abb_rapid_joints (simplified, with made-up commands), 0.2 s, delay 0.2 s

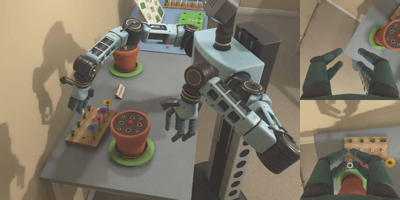R joints 104 13 -106 59 -88 83 -10, 630 -112 203, 23 -16 -96, -58 -82 -1, 3, tips 18 -12 130, 19 8 129, -19 14 131, -19 -14 131. L joints 98 77 -59 132 -75 108 -33, 361 273 329, 26 -1 -97, 0 -100 0, 35, tips 19 26 131, 19 -26 131, -19 -26 131, -19 26 131. Torso joints 681. Base. Camera 686 914 1038, -27 -73 -63, -94 34 0
T_ROB_R: MoveAbsJ [103.7,12.7,-105.7,58.7,-88.0,83.0,-9.6], v10, fine, tool0;
T_ROB_R: g_MoveTo 3.5;
T_ROB_R: Set_thumb [18.2,-11.8,130.3];
T_ROB_R: Set_index [18.6,7.8,129.3];
T_ROB_R: Set_middle [-18.6,14.0,130.9];
T_ROB_R: Set_ring [-18.6,-14.5,130.9];
T_ROB_L: MoveAbsJ [97.7,76.7,-58.8,131.6,-74.9,108.5,-33.3], v10, fine, tool0;
T_ROB_L: g_MoveTo 35.4;
T_ROB_L: Set_thumb [18.8,26.1,131.2];
T_ROB_L: Set_index [18.6,-25.6,131.2];
T_ROB_L: Set_middle [-18.6,-25.9,131.1];
T_ROB_L: Set_ring [-18.6,25.8,131.3];
Set_torso [680.6];
Set_base [0.0,0.0,0.0];

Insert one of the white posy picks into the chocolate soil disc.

T_ROB_R: MoveAbsJ [110.5,14.9,-104.5,82.4,-84.9,86.9,9.8], v500, fine, tool0;
T_ROB_R: g_MoveTo 3.0;
T_ROB_R: Set_thumb [18.2,-11.7,130.3];
T_ROB_R: Set_index [18.6,7.5,129.0];
T_ROB_R: Set_middle [-18.6,9.7,129.3];
T_ROB_R: Set_ring [-18.6,-10.3,129.4];
T_ROB_L: MoveAbsJ [97.7,76.7,-58.9,131.5,-75.0,108.5,-33.3], v10, fine, tool0;
T_ROB_L: g_MoveTo 36.0;
T_ROB_L: Set_thumb [18.8,26.3,131.2];
T_ROB_L: Set_index [18.6,-25.9,131.3];
T_ROB_L: Set_middle [-18.6,-26.0,131.1];
T_ROB_L: Set_ring [-18.6,26.1,131.4];
Set_base [-0.1,-0.1,0.0];
